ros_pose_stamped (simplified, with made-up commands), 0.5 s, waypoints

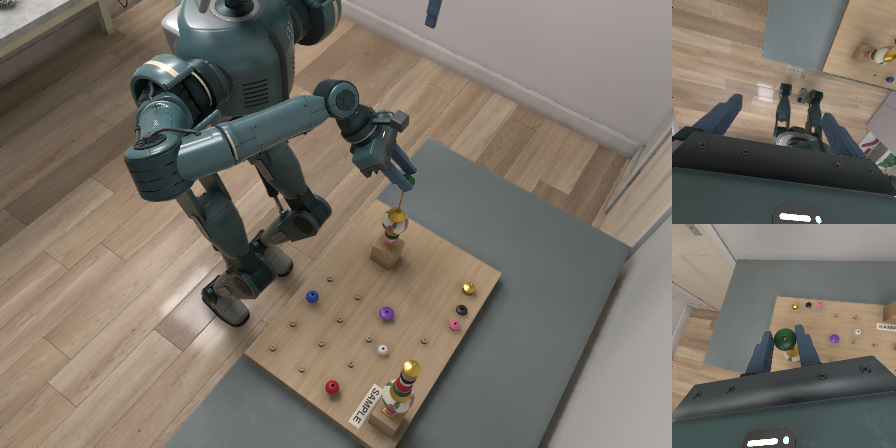R 514 -92 316, 66 25 -71, 35 -94 0, 31. L 391 214 456, 0 0 -100, 0 -100 0, 110. Base. Camera 741 -745 1118, -28 50 -82, 82 57 7
right_pose: {position: {x: 0.5137, y: -0.0924, z: 0.3159}, orientation: {x: -0.910, y: -0.165, z: -0.373, w: 0.070}}
right_gripper: {position: 0.0307}
left_pose: {position: {x: 0.3914, y: 0.2139, z: 0.4562}, orientation: {x: 1.000, y: 0.001, z: 0.000, w: 0.000}}
left_gripper: {position: 0.1100}
base: {forward: 0.0000, left: 0.0000, turn_left: 0.000}

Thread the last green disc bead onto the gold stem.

right_pose: {position: {x: 0.5140, y: -0.0926, z: 0.2705}, orientation: {x: -0.910, y: -0.165, z: -0.374, w: 0.070}}
right_gripper: {position: 0.0286}
left_pose: {position: {x: 0.3912, y: 0.2136, z: 0.4564}, orientation: {x: 1.000, y: 0.001, z: 0.000, w: 0.000}}
base: {forward: -0.0001, left: 0.0000, turn_left: 0.000}
